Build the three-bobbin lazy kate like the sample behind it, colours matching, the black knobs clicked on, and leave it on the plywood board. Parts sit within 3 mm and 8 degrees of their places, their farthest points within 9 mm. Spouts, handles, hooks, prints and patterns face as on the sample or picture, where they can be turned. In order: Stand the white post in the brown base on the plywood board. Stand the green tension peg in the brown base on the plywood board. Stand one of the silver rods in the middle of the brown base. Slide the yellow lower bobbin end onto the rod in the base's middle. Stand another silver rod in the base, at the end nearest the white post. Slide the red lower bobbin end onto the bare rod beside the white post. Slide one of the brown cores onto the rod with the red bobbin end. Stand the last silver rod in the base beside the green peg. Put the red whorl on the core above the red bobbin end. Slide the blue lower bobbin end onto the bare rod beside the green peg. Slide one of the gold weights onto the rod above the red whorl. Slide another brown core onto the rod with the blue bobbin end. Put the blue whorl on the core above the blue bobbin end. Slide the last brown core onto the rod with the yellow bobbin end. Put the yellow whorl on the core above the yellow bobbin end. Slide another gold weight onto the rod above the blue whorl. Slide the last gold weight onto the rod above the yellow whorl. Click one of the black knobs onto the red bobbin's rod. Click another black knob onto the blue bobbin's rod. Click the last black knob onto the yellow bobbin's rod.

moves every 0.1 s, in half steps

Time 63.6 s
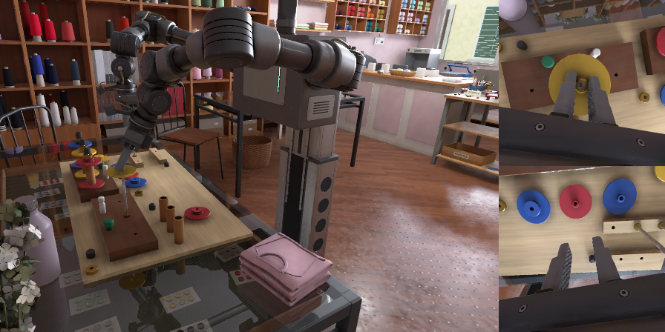C521 R390586572500600500436500577028e399495625 L414588471453588493486500599016e489502438

R473510615502506500500
R471510613500506500500
R473512611 L500500500
R475514601502504500500
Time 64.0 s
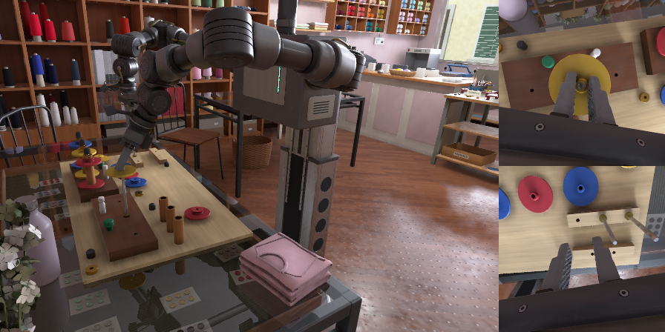C521 R384588594500600500439501579028e406502645 L414588471453588493486500599016e489502438

R482518578502502500500
R488516551
R494510525
hold
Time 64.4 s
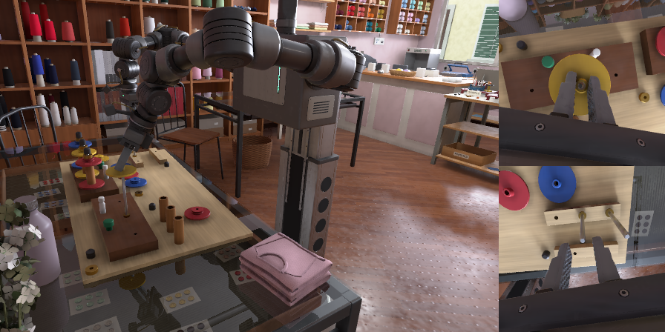C521 R382591604500600500440500580028e411507654 L414588471453588493486500599016e489502438

hold
hold
L502506502
R500500500 L503514505500500498500
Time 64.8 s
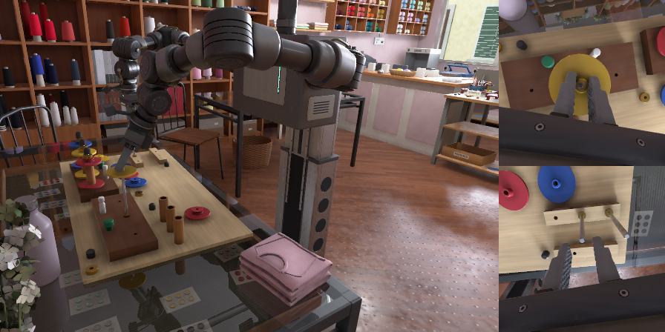C521 R382591604500600500440500580028e411507654 L414588471453588493486500599016e489502438

L503518505
L502520502
L502532500
L500548500
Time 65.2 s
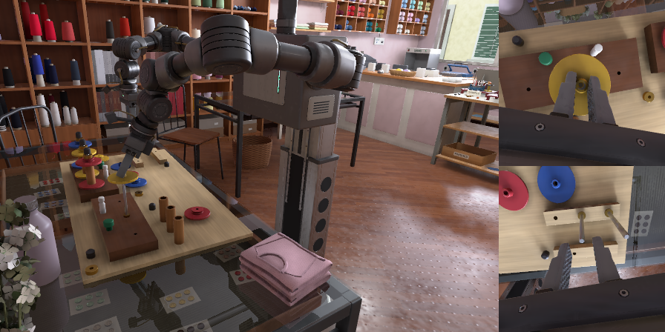C521 R382591604500600500440500580028e411507654 L415594472454589493486500599016e488505439

L500564500
L500576500e491550505
L500582498e493554505
L500580498e493556505
